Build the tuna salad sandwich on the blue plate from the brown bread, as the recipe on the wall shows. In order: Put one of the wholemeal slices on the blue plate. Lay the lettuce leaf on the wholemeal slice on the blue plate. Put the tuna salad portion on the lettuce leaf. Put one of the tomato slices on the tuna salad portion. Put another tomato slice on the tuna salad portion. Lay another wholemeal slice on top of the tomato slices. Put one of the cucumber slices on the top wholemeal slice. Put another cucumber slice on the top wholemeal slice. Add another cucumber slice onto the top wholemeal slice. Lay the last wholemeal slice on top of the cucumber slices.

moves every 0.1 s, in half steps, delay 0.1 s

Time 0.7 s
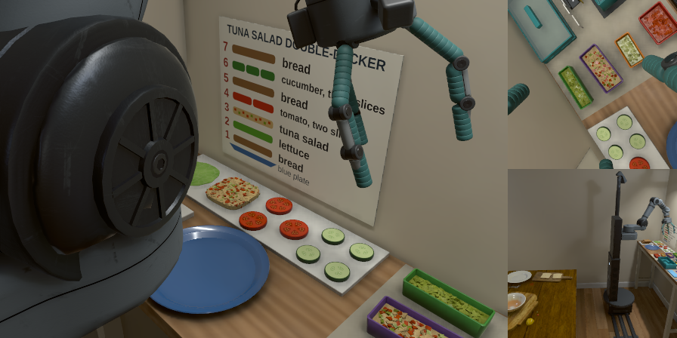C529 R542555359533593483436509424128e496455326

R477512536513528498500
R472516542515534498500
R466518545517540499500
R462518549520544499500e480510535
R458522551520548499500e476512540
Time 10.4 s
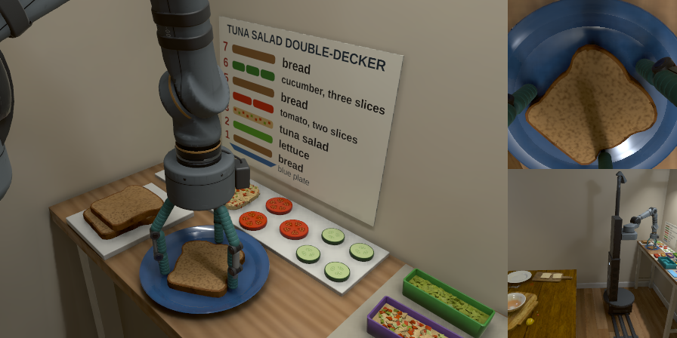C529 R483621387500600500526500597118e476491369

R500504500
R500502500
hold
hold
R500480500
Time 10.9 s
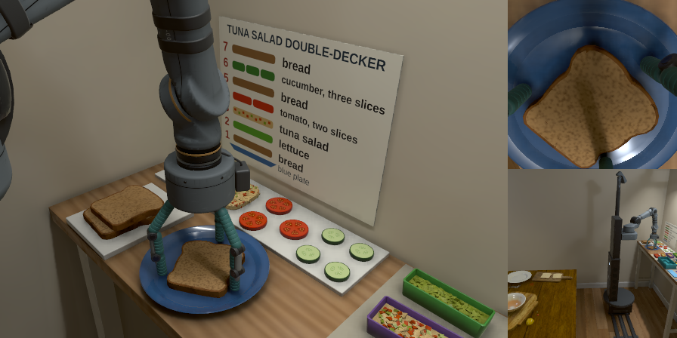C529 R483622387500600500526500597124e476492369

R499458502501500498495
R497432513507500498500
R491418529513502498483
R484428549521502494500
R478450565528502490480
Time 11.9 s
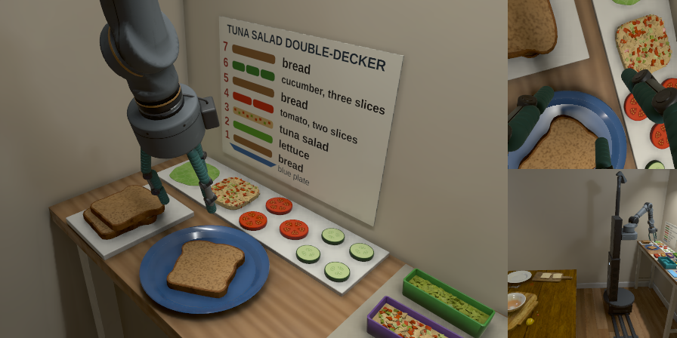C529 R476600412512592537526461588081e461476362

R474496573536504489482
R477498572535502488500
R475500574535502488480
R474504576536504489500
R474512576533504489485
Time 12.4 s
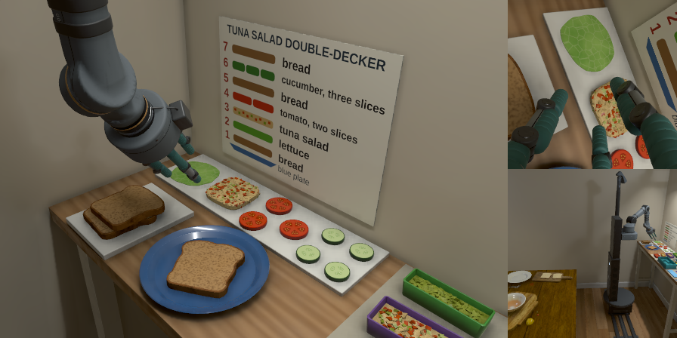C529 R469599432522573565523432569050e450486368

R475532574529502491500
R479548569522502493500
R486548549512500495500
R490536526
R498520509
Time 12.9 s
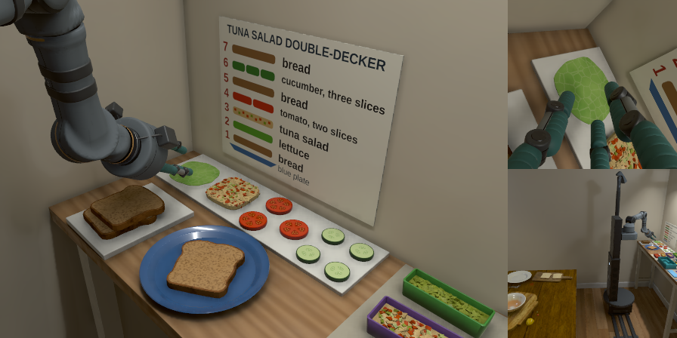C529 R463609449528557577519418554039e441510375

R499508502
hold
hold
R506506508
R512514516
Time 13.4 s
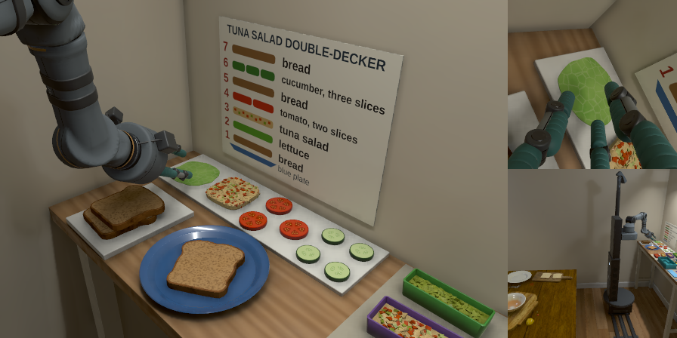C529 R463610450528557577519418554039e441511375

R514522520
R510524519500500503500
R505520512
R502514504500500500500
hold
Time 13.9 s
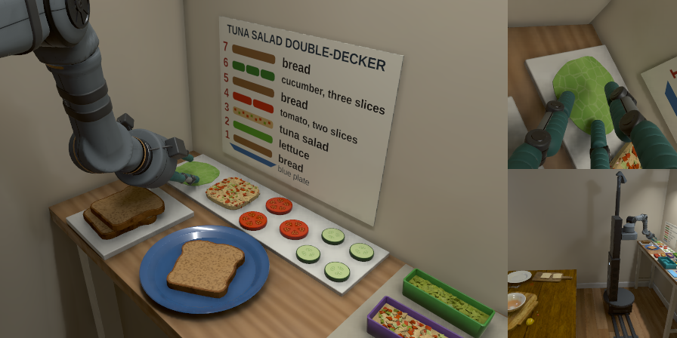C529 R466616454527558577520418554039e444517376

hold
hold
hold
R500500500
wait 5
R501504498500500500495
R500506497500500500485
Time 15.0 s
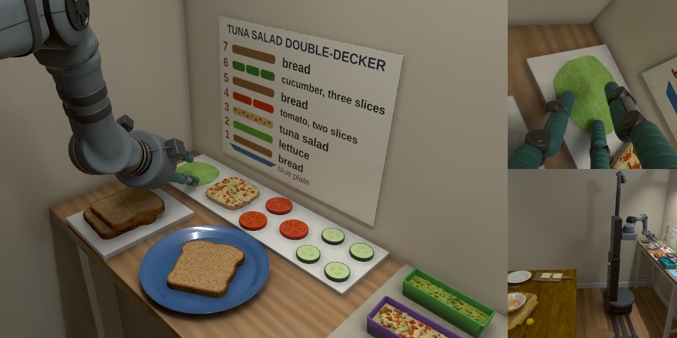C529 R466616454528557577520418554039e444518376

R500508497
R497510497500500500479
R498508499
R498506499500500500488
R501506498
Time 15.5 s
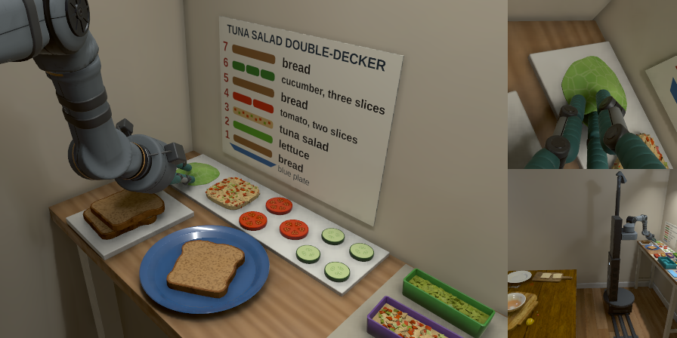C529 R466618453528557577519418554013e443520376

R501506498
R500504500
hold
hold
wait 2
R500488500
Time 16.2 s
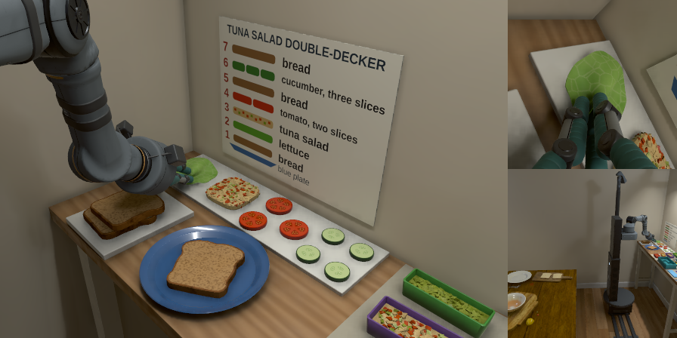C529 R466618453528557577519418553006e443520376

R500468500
R499440502
R500422494500502500500
R504420474500510500500
R511432451500520500500
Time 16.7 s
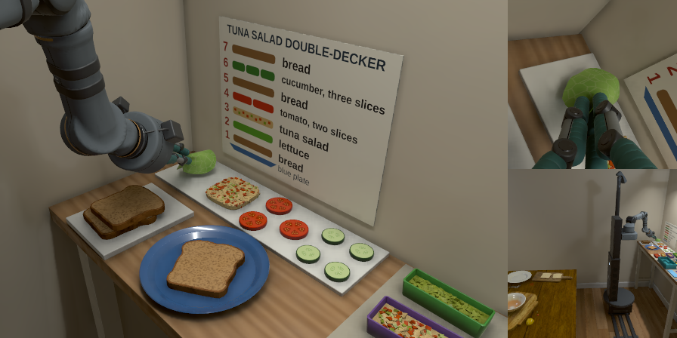C529 R466604452529557577520418553006e443509375

R512460431500528500500
R514486420498534499500
R515498415498536499500
R517500414500536500500
R515502412500536500500
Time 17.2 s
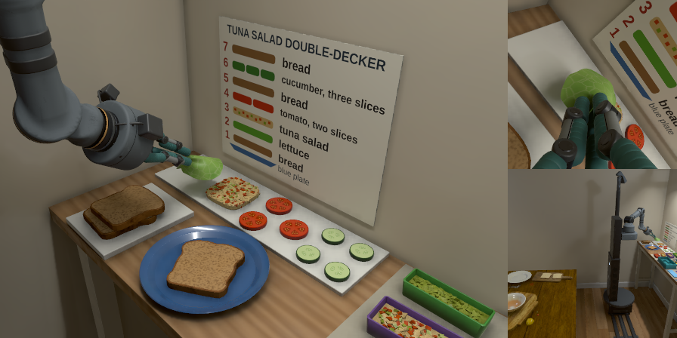C529 R470596430550558565536418545006e432496369

R515502412498538499500
R517502414498538499500
R517502414498536499500
R516504408498536499500
R517506404500534500500
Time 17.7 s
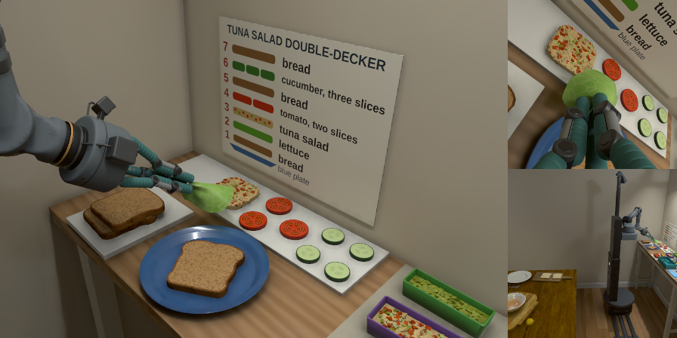C529 R474597408567558547547419534006e425495366

R518512407500526500500
R518516415498518499500
R514516438498510499500
R507514461
R503508481
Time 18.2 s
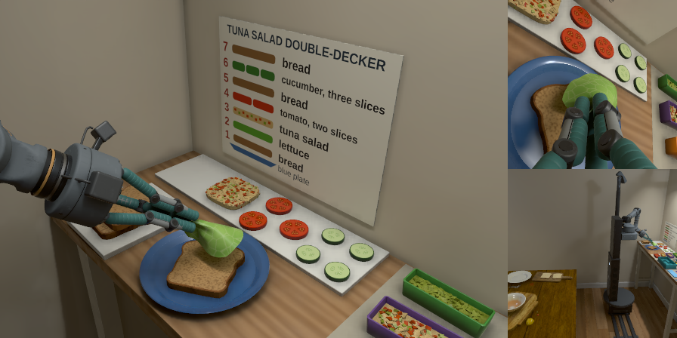C529 R478600386574558535552419525006e423498364

hold
hold
hold
hold
hold
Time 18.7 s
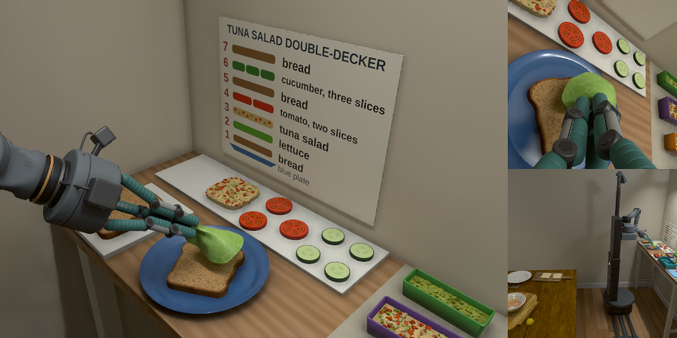C529 R478600386574558534552419525006e423498364

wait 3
R498512499
R494526498501500498500
R490532499
R489532501
R490534499
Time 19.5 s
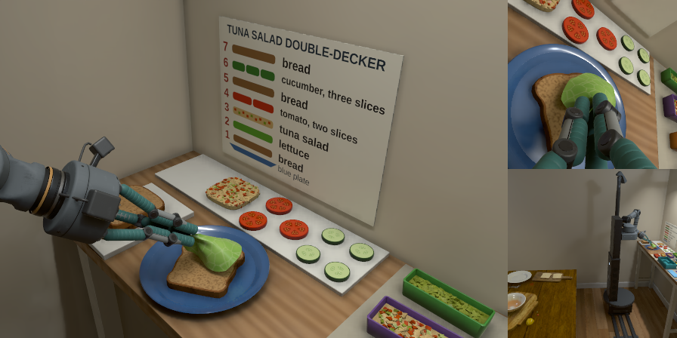C529 R477606386574557535552418525006e421505365

R491534498
R490532499500500500500
R490528499500500500511
hold
R500500500500500500521
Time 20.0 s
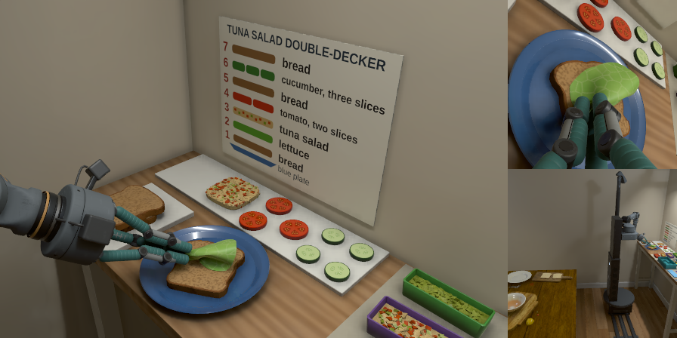C529 R474614385575557534551418525008e418513366

R503494500
R503494500500500500518
R504494501
hold
R502498501
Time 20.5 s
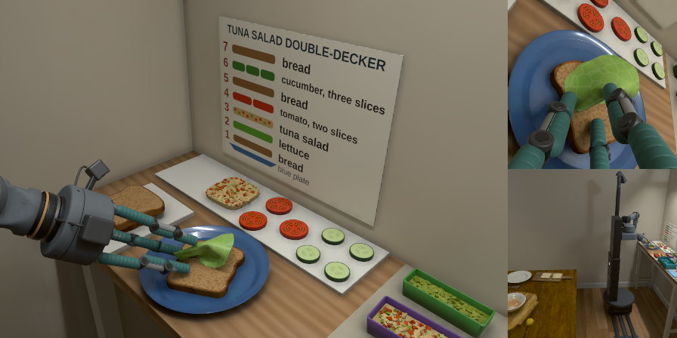C529 R475613385575557535551418524036e419512366

hold
R500500500
hold
hold
hold
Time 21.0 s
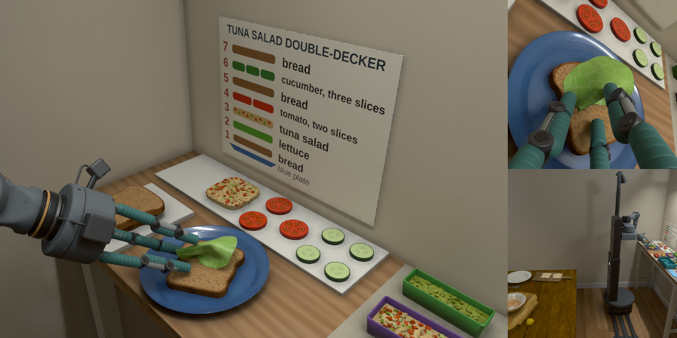C529 R475613385575557535551418524036e419512366

hold
hold
R502482504
R505468512499498502513
R511470533499492504500
R518482555499488504524
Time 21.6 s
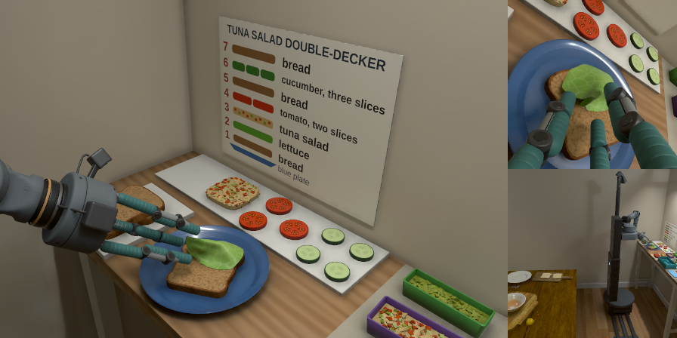C529 R475608388574558535552418526040e420508366

R523490565496486505500
R522494567496484505521
R520494565497484503500
R520494565499484504517
R520494568499484504500
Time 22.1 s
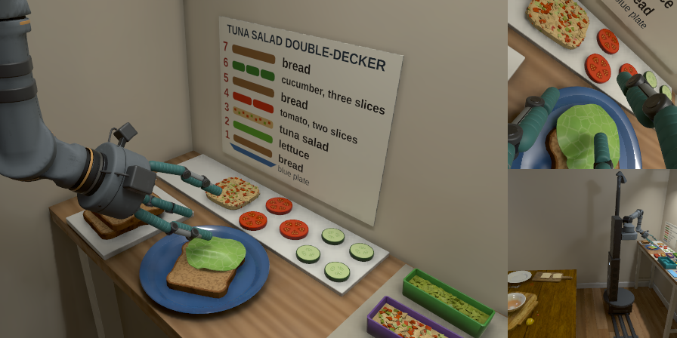C529 R482606407565562544550421536076e433501369

R523496568497484503520
R520498568500482503500
R520498568500482503518
R520498568500484503500
R522498569500484503522
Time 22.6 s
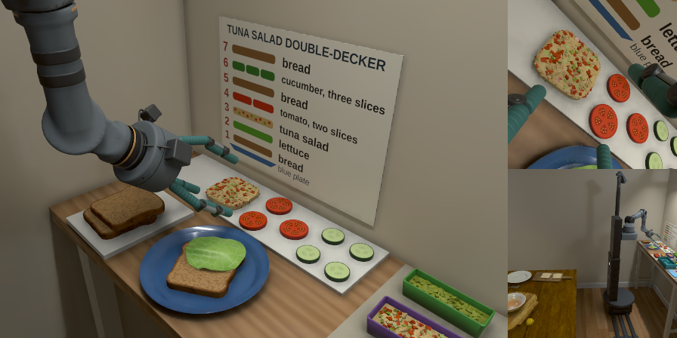C529 R487605424558564551546423543103e441501371

R522502569500482503500
R520506568500484503500
R515512553502488501500
R508516533
R502510515
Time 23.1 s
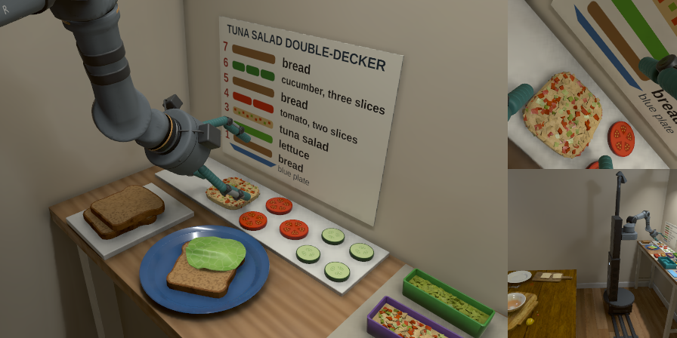C529 R492608442550564558542423549121e451506375

hold
R500500500
hold
R500498500500498500496
R496488489
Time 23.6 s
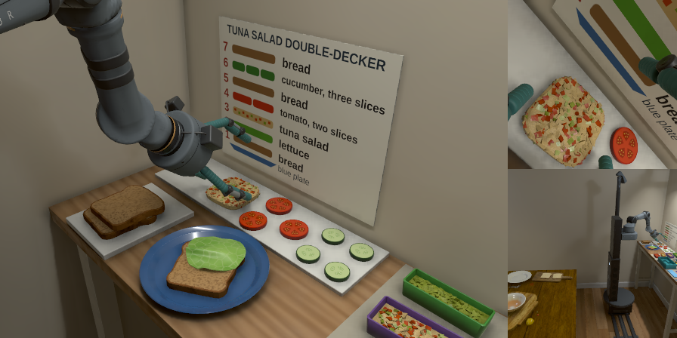C529 R492608442549564559541423549121e452506375

R492474472500502500485
R485466453500504500500
R480464440500506500482
R480474435500512500500
R481488433501516498481
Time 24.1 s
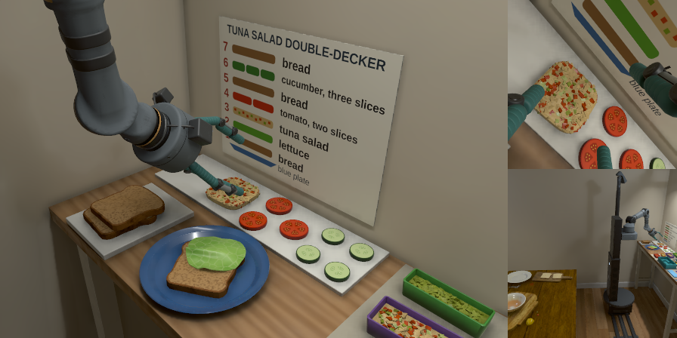C529 R489600431551564558543423548099e449497371

R481498436500518497500
R481502436500520497481
R481504436500520497500
R481506436498520499482
R482506439500520500500
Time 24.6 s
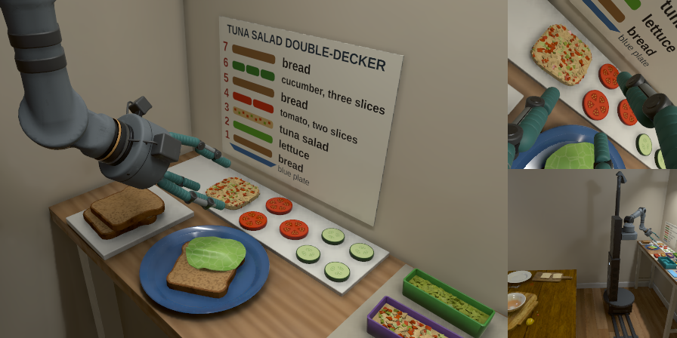C529 R483600412561563548550423539068e437494368

R482506439501520498481
R482506439500520497500
R480508438500520497483
R478516433501518498500
R480524432500514500500
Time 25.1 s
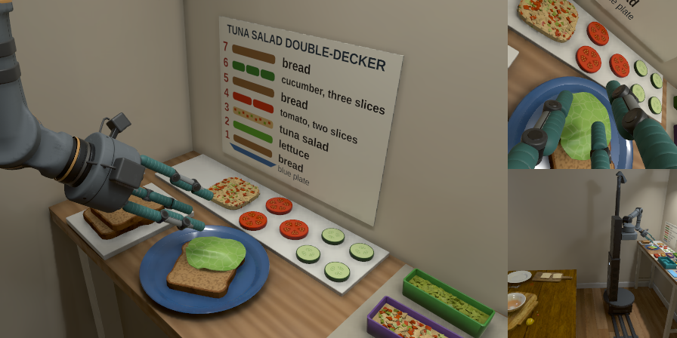C529 R478601396569562538555422529040e428496366

R485524447498508499500
R492520467498504499500
R496514483
hold
R500500500
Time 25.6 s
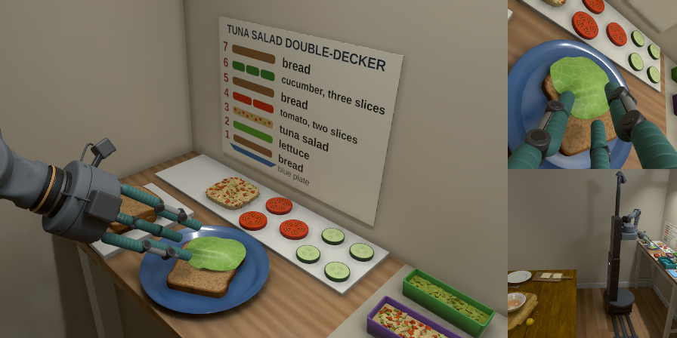C529 R475606386571562534556421526040e423502365

hold
R503502500
R513510506499496502500
R525520511499492504500
R531528513499490504500
R529532512497490503500
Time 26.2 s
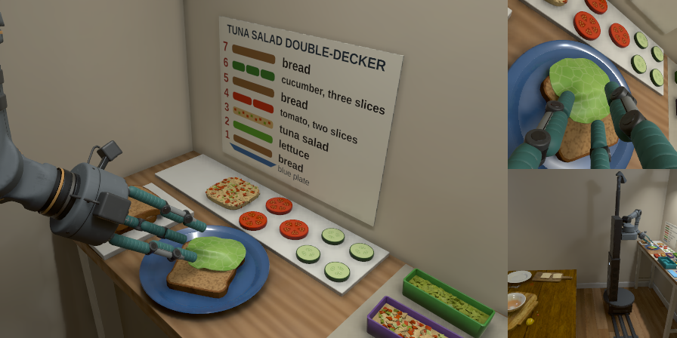C529 R478609387569563535556422529040e427503367

R518526507499492502500
R506518502
R500510500
hold
hold
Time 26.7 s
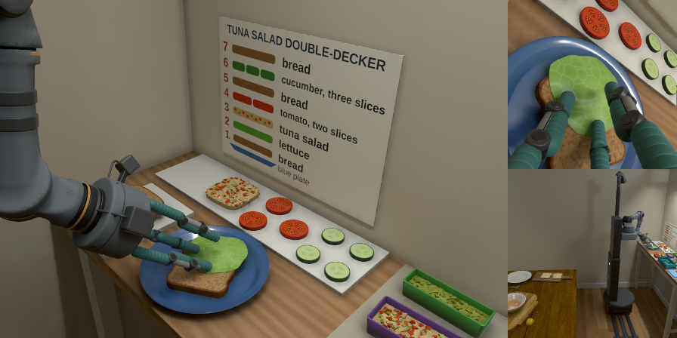C529 R482615389566564539555423532039e434509368

hold
R497502500500500500492
R496504499500500500483
hold
R498506499499500502481
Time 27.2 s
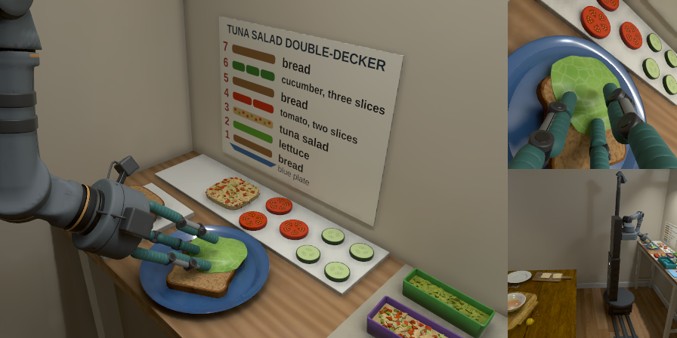C529 R482615389566564539555423532032e433509368

R498506499
R498506499500500500491
R498506499
R498504499
hold
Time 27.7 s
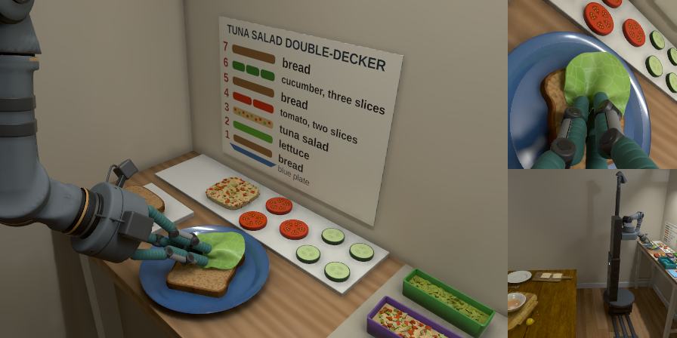C529 R481616388566564538556423532007e433510369

R499502502
hold
hold
R497492495
R492486488
R486490480
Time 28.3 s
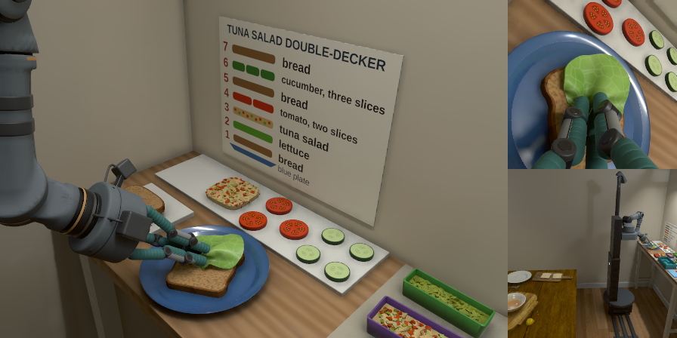C529 R480615387566564538556424533007e432509368

R481496473
R482504471
R486508477500500500506
R494508489
R500506497500500500516
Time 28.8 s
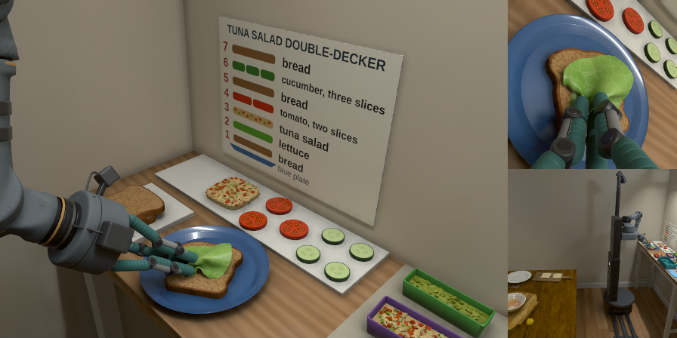C529 R476615381566564539556424533010e429510367

R502502501
R502496501500502500519
R502496501
R503494503500500500513
R504482501
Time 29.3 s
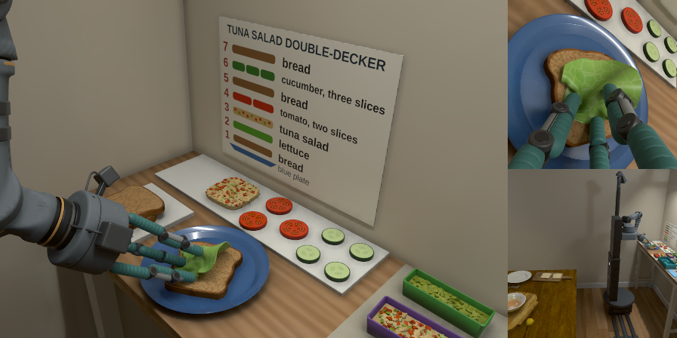C529 R477615381566564538556423532035e428510367

R504472501
R502466501
R500468500
R500482500
hold
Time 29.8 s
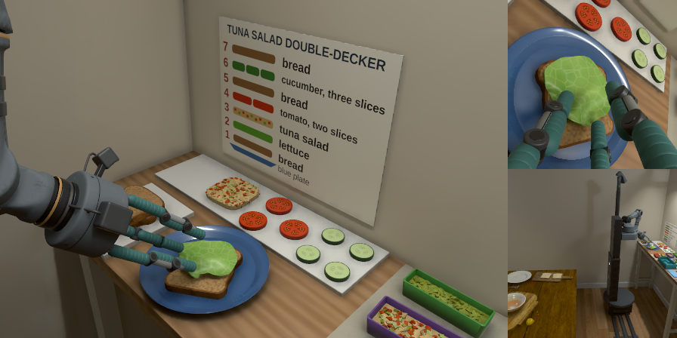C529 R477607381566564539556423532042e429502365

hold
hold
R500498500
R502498510500498500507
R508498528500494500500
R513498549500492500518
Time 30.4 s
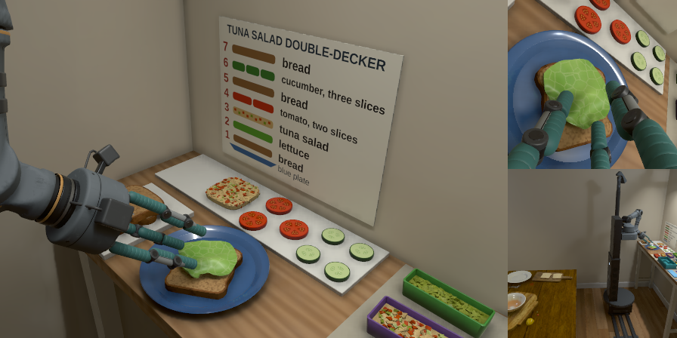C529 R478607384565564540555423533048e430501366

R517496565500490500500
R517494575500486500519
R518494577500486500500
R520494578500486500519
R520496578500486500500
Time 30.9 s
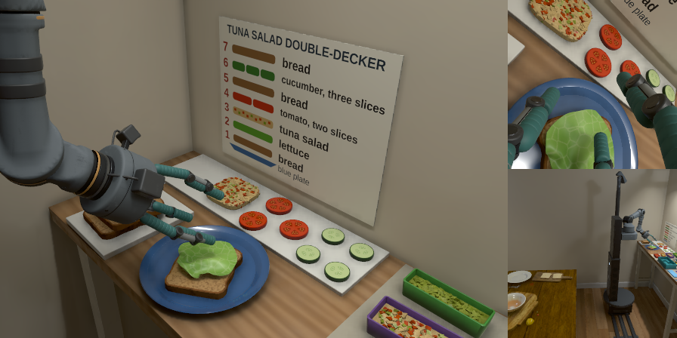C529 R483606404561564547550423539077e438499369

R520496578502484501519
R518496580500484503500
R520496581499486502520
R520498581500486500500
R518500580502486501520
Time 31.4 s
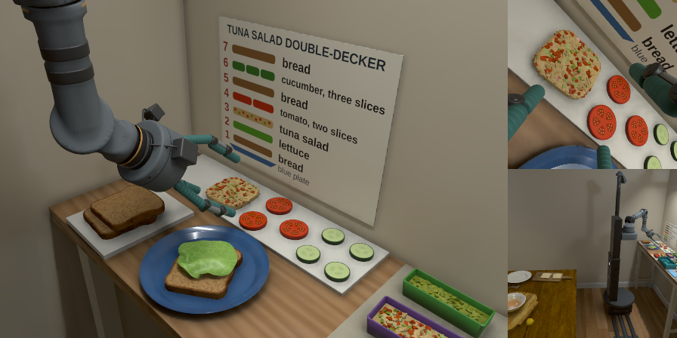C529 R488605424555565553546424546106e444499371

R520502581502486501500
R517510568500488500500
R512516547502492501500
R505514525502496501500
hold
